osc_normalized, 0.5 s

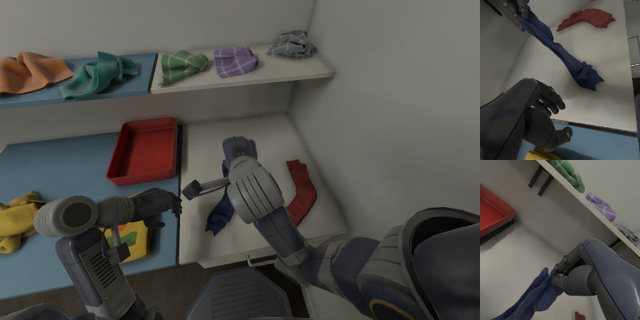R 415 -47 964, 37 0 -93, 93 0 37, 0, tips 15 43 125, 22 53 126, 2 49 126, -12 47 121, -27 49 109. L 330 152 852, 1 -2 -100, -57 82 -2, 31, tips 15 -24 124, 21 -70 125, 4 -70 125, -12 -71 122, -28 -73 109. Base. Head -10 52. Camera 111 -17 1365, 60 -10 -79, -17 -98 0

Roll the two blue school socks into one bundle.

[-0.002, -0.001, 0.087, 0.000, 0.000, 0.000, 1.00, 0.000, 0.000, 0.000, 0.000, 0.000, 0.000, 0.000, 0.000, 0.000, 0.000, 0.000, 0.000, 0.000, 0.000, 0.000, 0.003, 0.001, -0.007, 0.000, 0.000, 0.000, 0.35, 0.000, 0.000, 0.000, 0.000, 0.000, 0.000, 0.000, 0.000, 0.000, 0.000, 0.000, 0.000, 0.000, 0.000, 0.000, 0.000, 0.000, 0.000, 0.000, 0.000]
